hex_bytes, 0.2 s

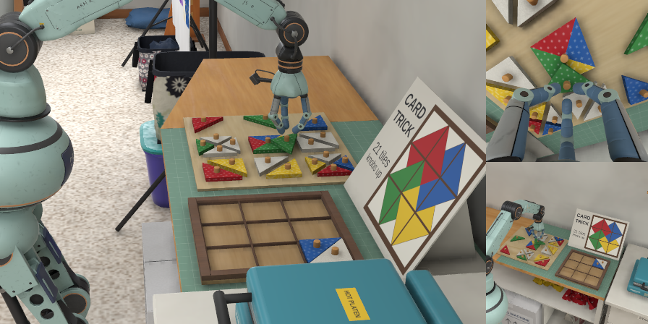R 125 774 1880, 0 100 0, 77 0 64, 23, tips 0 -19 146, 17 10 147, -17 10 147. Base. Camera 842, 1 42 91, 100 -2 0

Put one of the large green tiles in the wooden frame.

8017EC89B800800800D73800800800800800800800800800800800800
